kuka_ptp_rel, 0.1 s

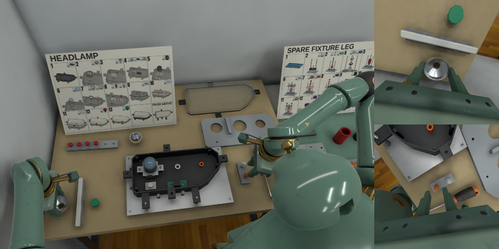R joints 132 30 -99 136 -103 83 -159, 372 -59 84, 10 15 -98, 86 -51 1, 30. L joints 134 78 -121 84 -117 105 -132, 500 547 32, -1 0 -100, -97 23 1, 57. Torso joints 171. Base. Camera 89 314 902, 52 -24 -82, -37 -93 4

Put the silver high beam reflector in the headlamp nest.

R: PTP_REL {A1 0.01, A2 0.05, A3 0.01, A4 0.06, A5 -0.01, A6 0.00, A7 0.02}
L: PTP_REL {A1 0.60, A2 0.07, A3 0.11, A4 0.31, A5 -0.47, A6 0.94, A7 -0.20}
L: GRIP(47.0)
